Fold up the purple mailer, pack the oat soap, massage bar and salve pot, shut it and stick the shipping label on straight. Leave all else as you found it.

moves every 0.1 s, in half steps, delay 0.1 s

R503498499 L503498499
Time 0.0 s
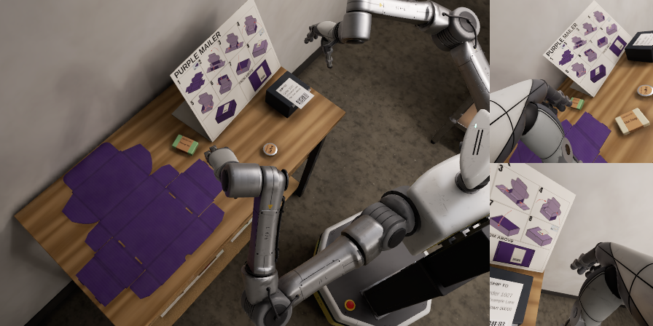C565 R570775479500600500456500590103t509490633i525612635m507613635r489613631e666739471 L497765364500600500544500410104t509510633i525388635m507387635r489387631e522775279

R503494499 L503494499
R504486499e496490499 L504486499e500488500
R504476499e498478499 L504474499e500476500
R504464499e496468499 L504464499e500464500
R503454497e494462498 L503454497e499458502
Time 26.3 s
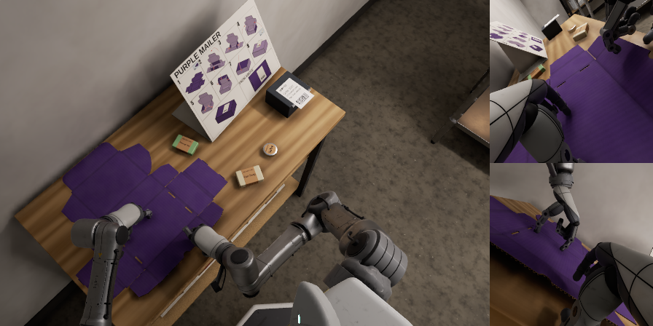C565 R472823332474593524431464563030t514519622i516583624m507547580r489544572e573809352 L426824344500600502439501421052t511497633i515405635m507453578r489456569e421779240

hold
Li501500500m500500501
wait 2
R498502499
Lt500497501
R500500500
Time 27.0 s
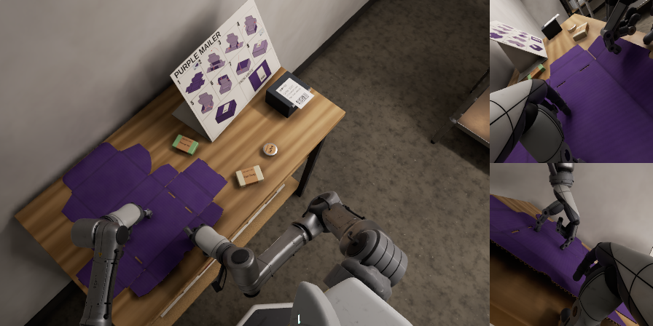C565 R472824332474594524431465563030t514519622i516583624m507547580r489544572e573809352 L426824344500600501439501421052t511497633i516404635m507453579r489457570e421779240

hold
hold
R487504513
R473506523
R470502528
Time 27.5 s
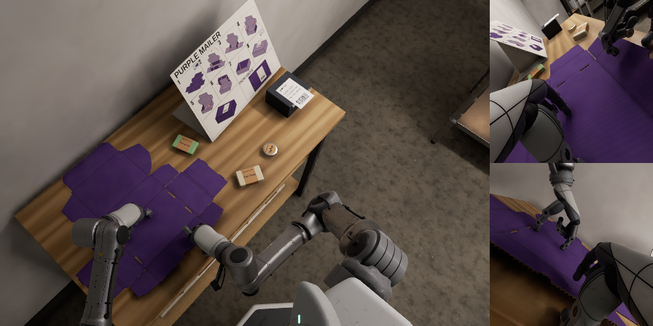C565 R471824334474594524431465563030t514519622i516583624m507547580r489544572e573809352 L426824345499600501439501420052t511497634i516405635m507453579r489457570e421779240

R473492525e482486517
R478478520498500499500e477484520
R482466515497500497500
R482462515495500496500
R479464518495500496500
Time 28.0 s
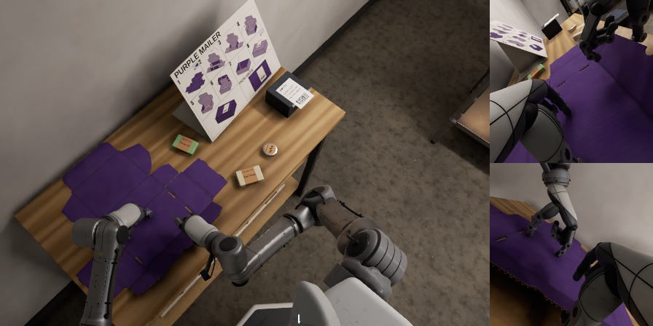C565 R465820339476594522430467563032t514517623i516583624m507547580r489544572e568806356 L426824345500600501439501420052t511497634i516405635m507453579r489457570e421779240

R475470523496500494500
R473474525t501504500
R470480528497500497500t501506500e471478518
R469488530496500494500t501507499
R466494531496500494500t501508499
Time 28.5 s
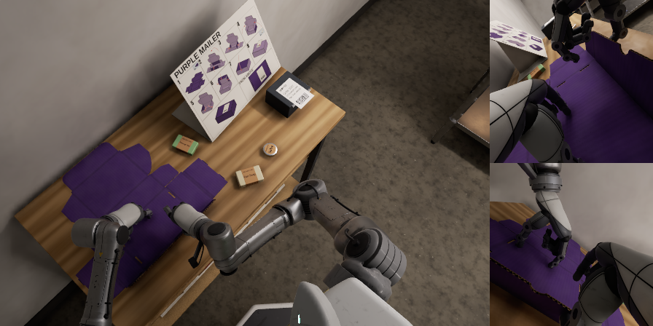C565 R458813345479596519429472564034t514515623i516583624m507547580r489544572e560801359 L426824345499600501439501420052t511497634i516405635m507453579r489457570e421779240

R466502531495500496500t501508499
R468508532497500497500
R469516530497500497500t501507499
R472522526497500497500t501507499
R475524523497500497500t501507499e489490507
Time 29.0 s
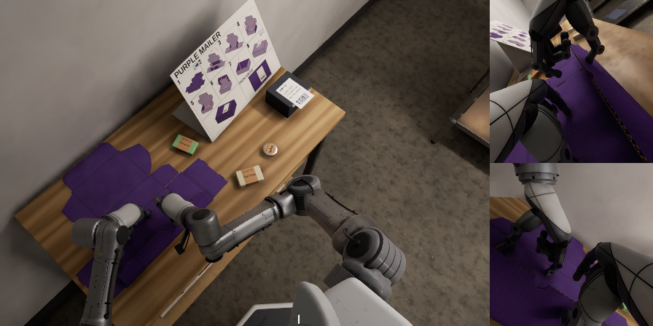C565 R450815353483597515428478566031t514517622i516583624m507547580r489544572e555798361 L426824345499600501439500420052t511497634i516405635m507453579r489457570e421779240

R487516514t501507499
R499504504
R513494492500500500500t501508500
R526484479
R534486469
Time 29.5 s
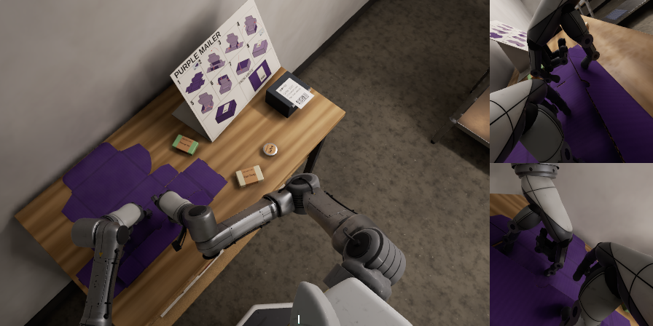C565 R450816353485598513427480566027t515521622i516583624m507547580r489544572e554797362 L426824345500600501439501420052t511497634i516405635m507453579r489457570e421779240

R538494469500498500500t500502500
R545504479500486500500
R551508494501474498500t500499501e570488530
R549508504501466498500t500498501e580476539
R543506510500464500500t499497500e581470540
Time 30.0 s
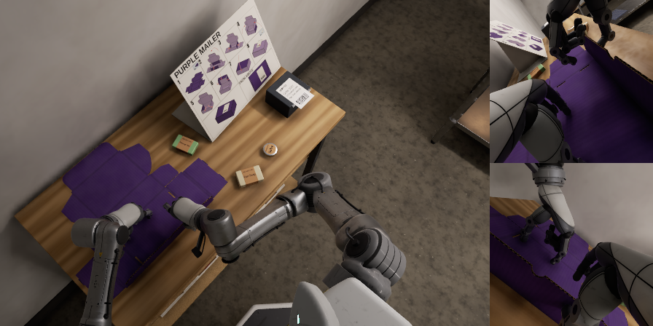C565 R461814348483598512420479556026t515523622i516583624m507547580r489544572e564798364 L426824344499600501439500420052t511497634i516405635m507453579r489457570e421779240

R537506515499466502500t499497500e578464539
R532504517499466502500t499497500
R530504518497464501500
R528504522497464501500
R530502523499466502500
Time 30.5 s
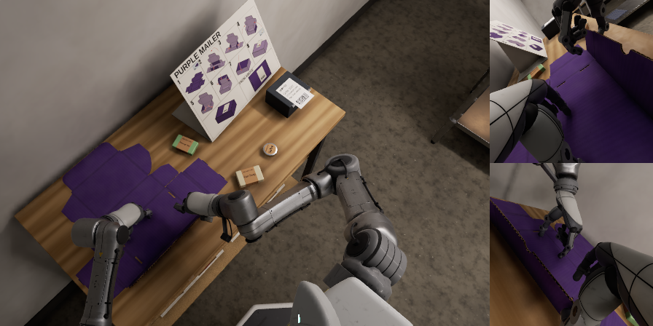C565 R470815352479598506406478527030t514519623i516583624m507547580r489544572e583788374 L426824345500600501439501420052t511497634i516405635m507453579r489457570e421779240

R530502523499466502500
R531502521499464502500
R526502522499464502500 Lt501496500
R502498526499466502500 Lm500500499
R475494530498466499500
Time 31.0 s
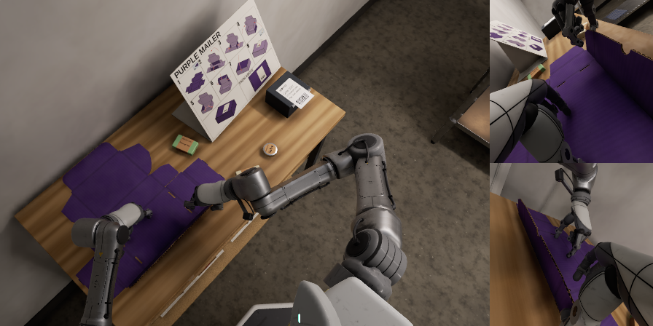C565 R476816357476597500403476496030t514519623i516583624m507547580r489544572e597772382 L426824345500600501439501420052t511497634i516405635m507453579r489457570e421779240

R462492525498466499500
R460492518498468499500
R459492509498468499500
R455492502500466500500
R452492492500466500500t500501499
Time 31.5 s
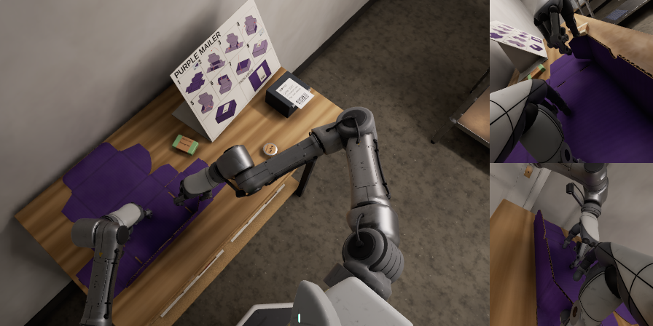C565 R465813362478597491410476464031t514517623i516583624m507547580r489544572e581748393 L426824345500600501439501420052t511498633i516405635m507453578r489457570e421779240

R451494481501468498500 Lm500500501
R456494468501468498500t500502499
R463496458501468498500e425478496
R474500451500468500500e439504492
R482502446500466500500e453522490
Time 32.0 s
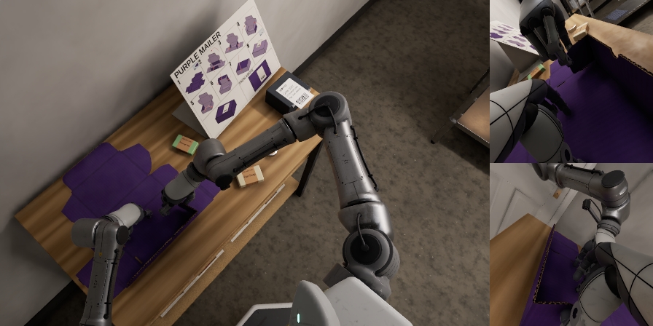C565 R456812354481597486422476442031t514518622i516583624m507547580r489544572e565737394 L426824345500600501439501420052t511497633i516405635m507453579r489457570e421779240

R494504447501466498500t500502500e463528490
R501504452501468498500e470528490
R509504461498468499500e476530490
R512506470498470499500t500501501e478526490
R508504484498480499500
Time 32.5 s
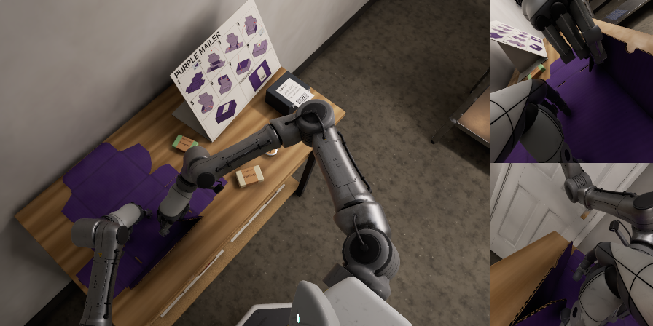C565 R456813341486597480446476420030t515519622i516583624m507547580r489544572e555744391 L426824345500600501439501420052t511497633i516405635m507453579r489457570e421779240

R501500498
R500490519
R500482538
R504472544
R509466541
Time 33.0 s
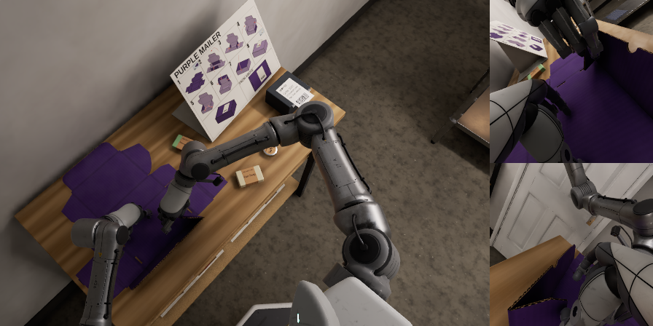C565 R456811346487597480448476418029t514519623i516583624m507547580r489544572e555745391 L426824344500600501439501420052t511497633i516405635m507453579r489457570e421779240

R516460535t500499500
R518460535500502500500
R509476560501512503500e529480508
R502496589501524504500
R494508606498530506500
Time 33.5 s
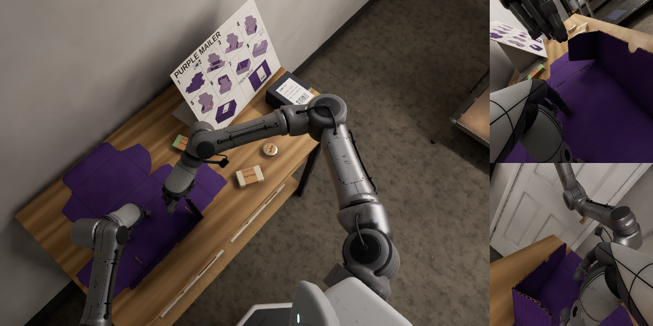C565 R459803359484597481444475421030t514519623i516583624m507547580r489544572e562740393 L426824344500600501439501420052t511497633i516405635m507453579r489457570e421779240

R491516609498530506500
R479528599500530506500e503522497
R467540590500532506500e487530494
R459552577500532506500e478534490
R457556564502528507500e470538488
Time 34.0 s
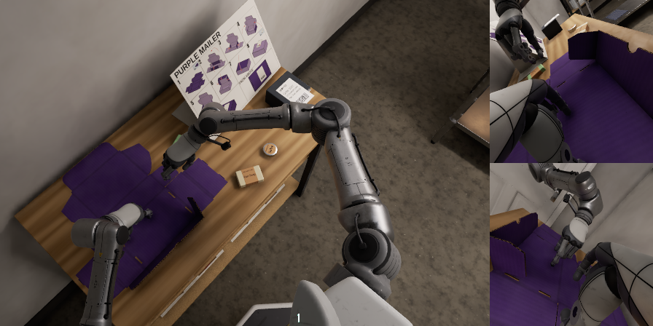C565 R454809386474595485425470440030t514518623i516583624m507547580r489544572e566744393 L426824345500600501439501420052t511497633i516405635m507453579r489457570e421779240

R461550548502522507500e467540487
R469538536501518504500e470532488
R483522520
hold
R496500499502502501500
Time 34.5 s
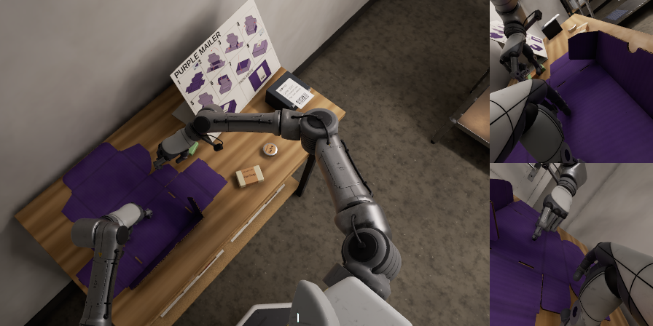C565 R447819396469594489418468453030t514518623i516583624m507547580r489544572e560752390 L426824345500600501439501420052t511497633i516405635m507453579r489457570e421779240

R499500497
hold
R498502499
R494516498501498503500
R492530497
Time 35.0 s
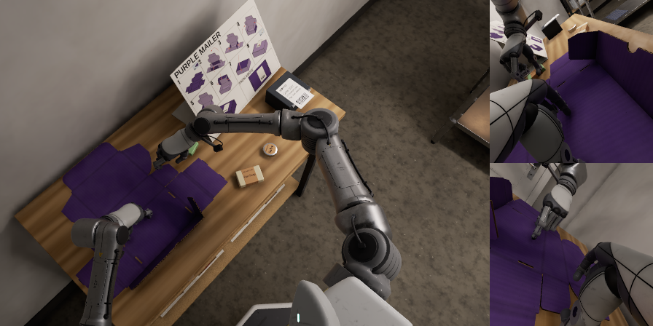C565 R446820396468594490418467452030t514518623i516583624m507547580r489544572e559753390 L426824345500600501439501420052t511497633i516405635m507453579r489457570e421779240

R493532496
R495526496
R492514491
R489506488
R485504482
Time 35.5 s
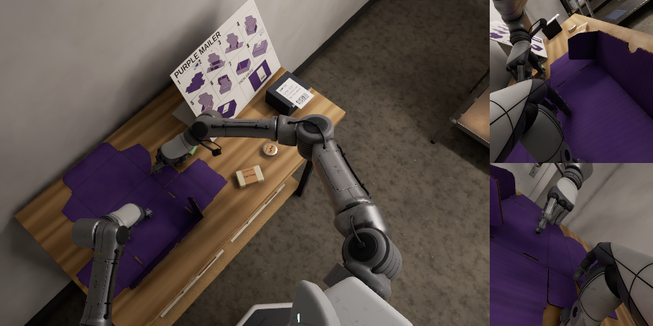C565 R444825395468594490419467452030t514518622i516583624m507547580r489544572e557757388 L426824345500600501439501420052t511497633i516405635m507453579r489457570e421779240

R483504482
R488504485t500501500
Rt501504500
R494500492t501506500
R494494492t501508501e494496500
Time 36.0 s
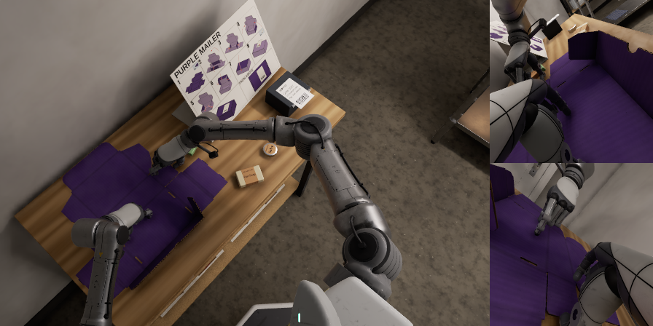C565 R443825393468594491418468452035t514513622i516583624m507547580r489544572e556756388 L426824345500600501439501420052t511498633i516405635m507453579r489457570e421779240

R493486489t501509500e495490503
R493478489t502511500
R491474489t502513499
R489470484t502514498
R484464480t503515498
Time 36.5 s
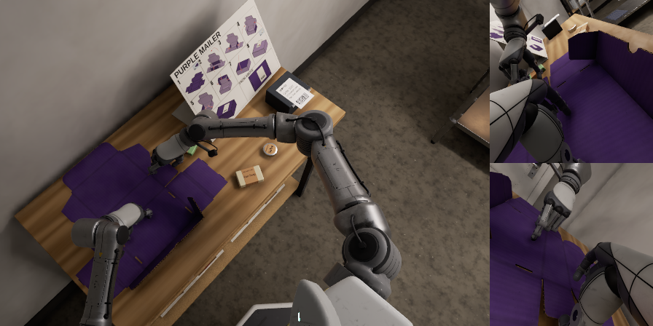C565 R442820393468594490419468452037t513512624i516583624m507547580r489544572e556753389 L426824345500600501439501420052t511498633i516405635m507453579r489457570e421779240

R477462473t503517497
R470464464t503518497
R462470456t503518497e475478498
R458480450t502514499e468484495
R456492449t501507500e463492492
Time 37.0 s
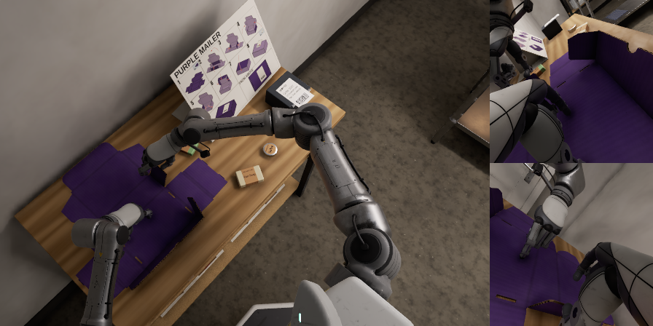C565 R436810385468594490419468452022t516527620i516583624m507547580r489544572e554746390 L426824345500600501439501420052t511498633i515405635m507453579r489457570e421779240

R459500452t500501501e463496490
R462510456t499498501e460504487
R465520459t499495501e461514485
R469530462t499495501e461518483
R473538468t499494501e464526482
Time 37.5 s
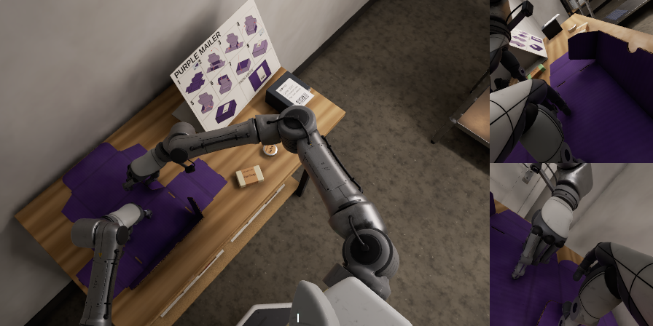C565 R425813374468594490419467452022t516526621i516583624m507547580r489544572e544745388 L426824344500600501439501420052t511497633i516405635m507453579r489457570e421779240

R480538477t499495501e472528482
R489524488t499495500e485520489
R499506497t499496500e495508496
R511484512t499496500e509496505
R521470524e521488511
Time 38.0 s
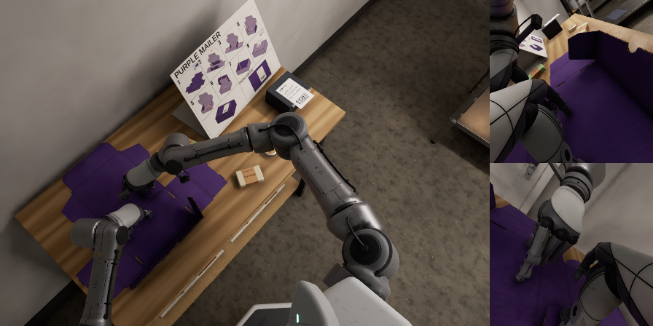C565 R422819370468594490419467452029t515520622i516583624m507547580r489544572e539749385 L426824344500600501439501420052t511497633i516404635m507453579r489457570e421779240

R529468533e529488514
R532472536500498500500e532492513
R533476539e528496511
R532476536t500501500
R526464530
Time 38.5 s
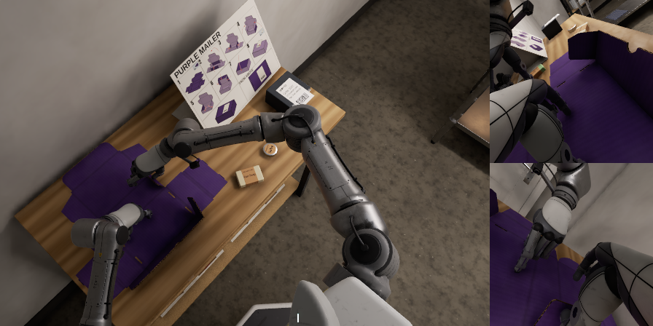C565 R430811379468594490419467451031t514517622i516583624m507547580r489544572e547745389 L426824344500600501439501420052t511497633i516405635m507453579r489457570e421779240

R526456523
R554474527499492497500
R584498533497484497500e558510511
R602512536497480497500
R602512535497480497500
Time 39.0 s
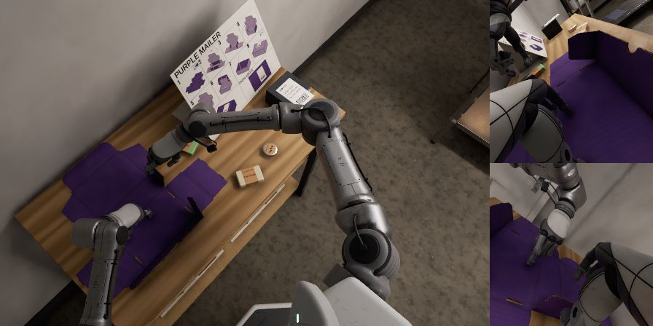C565 R445805387469594487422467446030t514519622i516583624m507547580r489544572e559743392 L426824344500600501439501420052t511497633i516405635m507453579r489457570e421779240

R602516535496480494500
R599520531496478494500e542510501
R591534524496478494500
R579548516497480495500
R559554507497484495500
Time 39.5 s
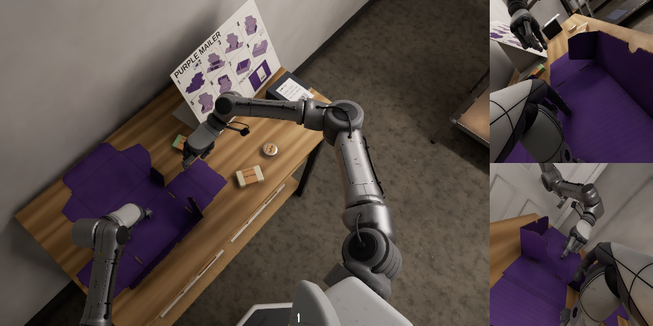C565 R472811394475595480433468433030t514518622i516583624m507547580r489544572e575746393 L426824345500600501440501420052t511497633i516405635m507453579r489457570e421779240

R537546502497488495500
R518530498
hold
hold
hold
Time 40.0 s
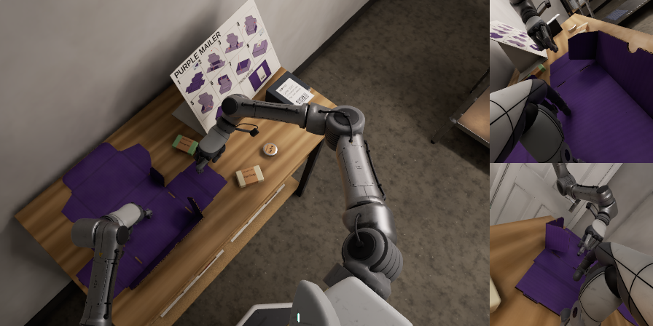C565 R479819395479595477437469429030t514518622i516583624m507547580r489544572e577751392 L426824345500600501439501420052t511498633i516405635m507453579r489457570e421779240

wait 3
R497500497
hold
hold
R500500500
R500502500
R499516497500498500500
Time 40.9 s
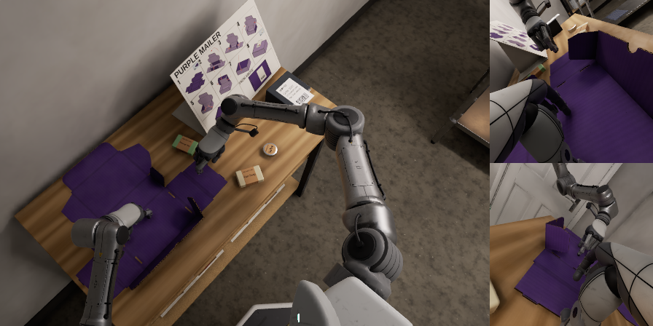C565 R479819395479595477437469429030t514518622i516583624m507547580r489544572e577751392 L426824345500600501440501420052t511498633i516405635m507453579r489457570e421779240

R497530497
R499532497
R499524496501500498500
R494512492e487500500
R487504487
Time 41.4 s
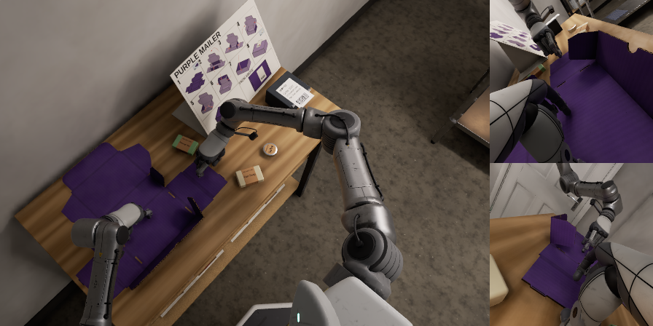C565 R479825394479595477437469428030t514519622i516583624m507547580r489544572e575755391 L426824345500600501440501420052t511498633i516405635m507453579r489457570e421779240

R484504484t500500501
R486504485
R491504489
R494502494
R494498494t500504501
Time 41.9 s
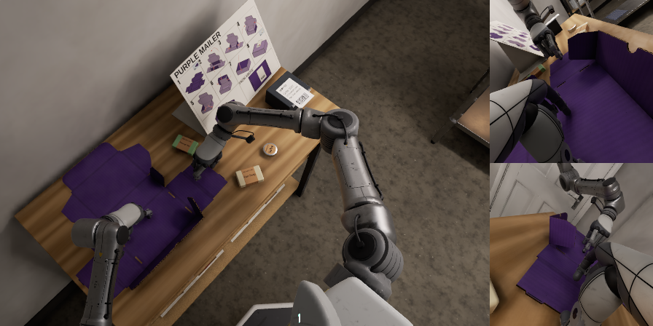C565 R476825392480595478437470428033t514515622i516583624m507547580r489544572e573754391 L426824345500600501439501420052t511498633i515405635m507453579r489457570e421779240

R494492494t501505501
R494482494t501506501
R492476493t501508500
R489472488t501509499
R486470487t502510499
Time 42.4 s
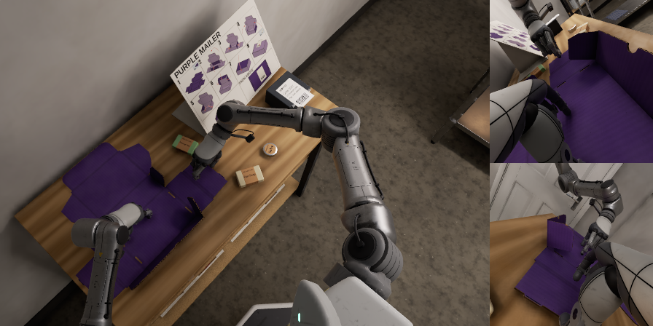C565 R476822391480595478437470429035t513513624i516583624m507547580r489544572e574753392 L426824345500600501439501420052t511498633i516405635m507453579r489457570e421779240

R484472484t502512498
R483474482t502514498
R481478481t503515498
R481482481t503517498
R484492484t503518498
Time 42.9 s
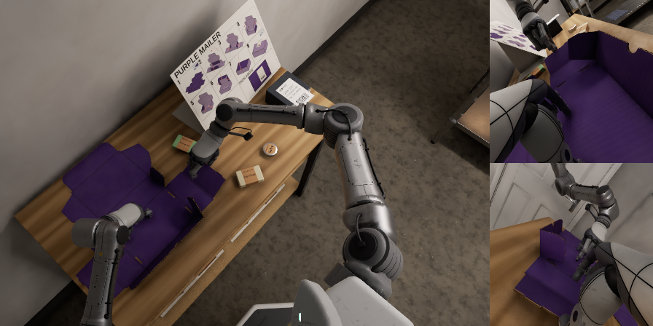C565 R474815389480596478436471429037t513512623i516583624m507547580r489544572e575749393 L426824345500600501439501420053t511498633i515406635m507453579r489457570e421779240

Rt503518498
Rt503517498
hold
hold
Rt502511501
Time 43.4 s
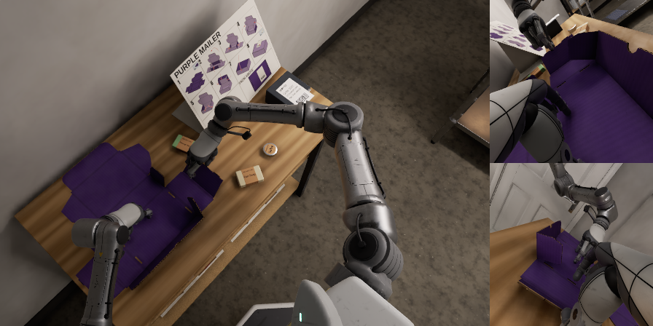C565 R473813389480596479437471428028t515520620i516583624m507547580r489544572e574748393 L426824345500600501439501420053t511498633i515405635m507453579r489457570e421779240

Rt501508502
hold
R492510485t501506502
R483500475501500498500t501507503e487492502
R472490465506498494500t501507503
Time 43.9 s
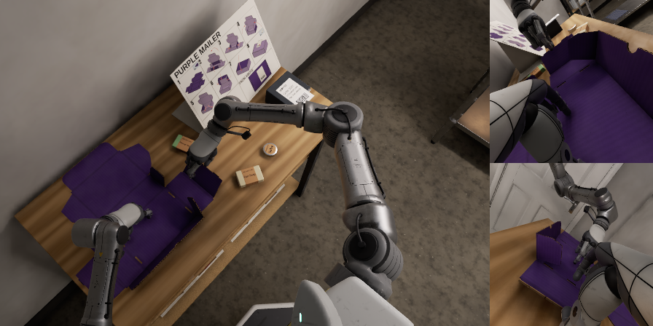C565 R473813388480596479437471428029t515519620i516583624m507547580r489544572e574746393 L426824345500600501439501420053t511498633i515405635m507453579r489457570e421779240

R464490456509498492500
R461496453507500492500
R461506453507500492500t500504503
R468502464508500494500t500501502
R500484500505500497500t500499501
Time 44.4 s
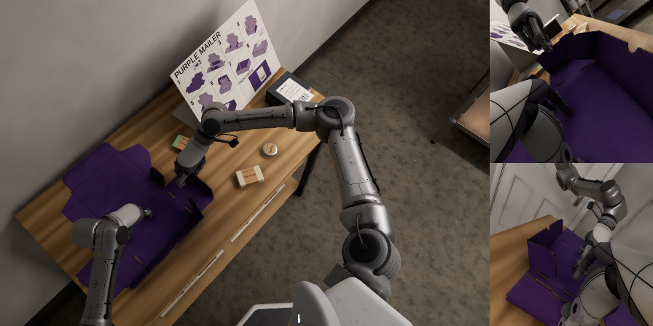C565 R465810379488598486435482426024t515525623i516583624m507547580r489544572e567742393 L426824344500600501439501420052t511497633i516404635m507453579r489457570e421779240

R534476537t500498500e526480505
R555492561500500500500t500498499e537488504
R558518566t500497499e534504501
R546548551t499497499
R527566532t499496499
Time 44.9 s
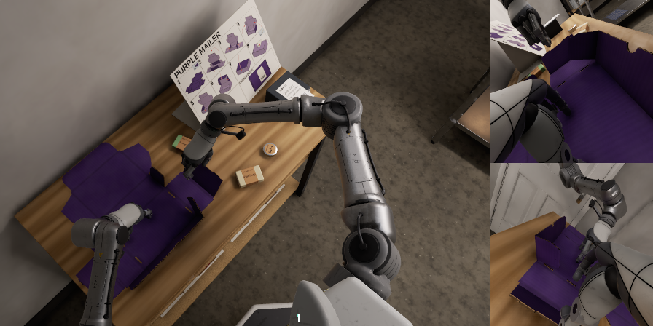C565 R474809388489599488435484426026t515522624i516583624m507547580r489544572e573739394 L426824344500600501439501420052t511497633i516405635m507453579r489457570e421779240

R508564509
R492548493
R491524490
R496508494
hold
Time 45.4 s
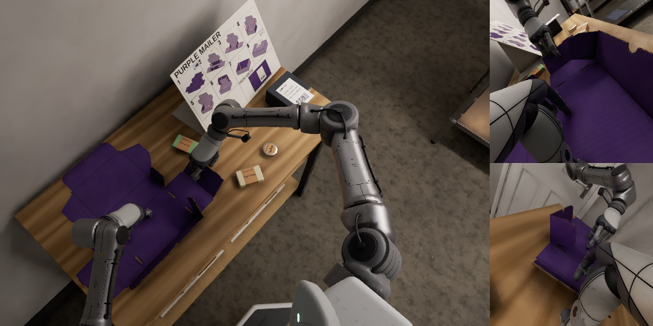C565 R476822391490599488435484426030t514518623i516583624m507547580r489544572e572747393 L426824345500600501440501420052t511497633i516405635m507453579r489457570e421779240

hold
R495500496t501503500i501496500
R489500494t501505500i501495500
R488498492
R491496490i500495500
R491496489i500495500
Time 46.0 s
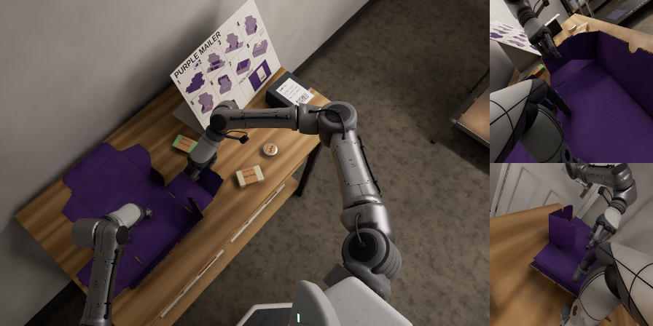C565 R474822390490599488435484426024t515522623i517579624m507547580r489544572e571748393 L426824345500600501440501420052t511497633i516405635m507453579r489457570e421779240

R489494488i500495500
R489492490t499495500i501495500
R491492490i501495500e489492501
R492492491i501495500
R494492492i501495500
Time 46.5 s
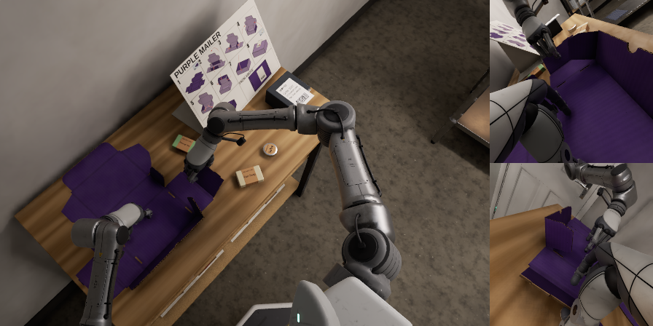C565 R472821388490599488435484426023t515520623i518572624m507547580r489544572e570746393 L426824345500600501440501420052t511497633i516405635m507453579r489457570e421779240

R494496492i500495500
R494496494i500495500
R493496496i500495500
R495496496i500494500
Ri501494500
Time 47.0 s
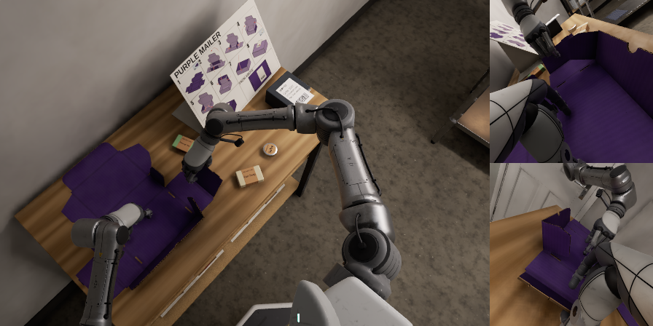C565 R471819386490599488435485426021t514518623i519564624m507547580r489544572e569745393 L426824345500600501440501420052t511497633i516405635m507453579r489457570e421779240

R499498497i501494500
R496484494503500497500i501494500
R491466490506500496500t500504499i500498498r500500499
R484454484508500494500t501508499i501496497m500500498r500500498
R480452477510500491500t501512498i501494495m500500496r500500497
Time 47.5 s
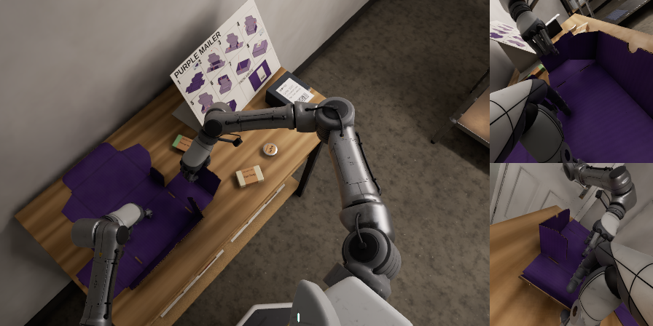C565 R469814385492599491435488425017t514519622i520557623m507547580r489544571e568741394 L426824345500600501440501420052t511498633i516405635m507453579r489457570e421779240

R471452467510500491500t501512497i502492495r500500497e468456502
R465454461510500491500t500509498m500500497r500500497
R462460457510500491500t500509498i501494498m500500497r500500497
R462470457510500491500t500507499i500495500m500500497r500500497
R467482461509500492500t500508499m500500497r500500497
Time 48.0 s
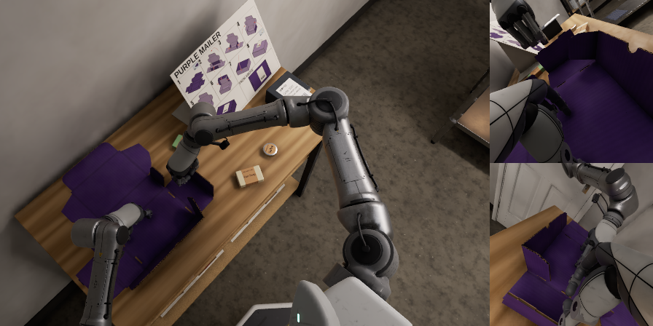C565 R463804377499600499434499425000t517532620i522548618m507547575r489544567e561732394 L426824345500600501440501420052t511497633i516405635m507453579r489457570e421779240

R473488468508500496500t500507499m500500497r500501497
R484494480t499499502i498509505m500500507r500500506
Rt500501502r500499507
R500500500500500500500t500502502
Rt501504501
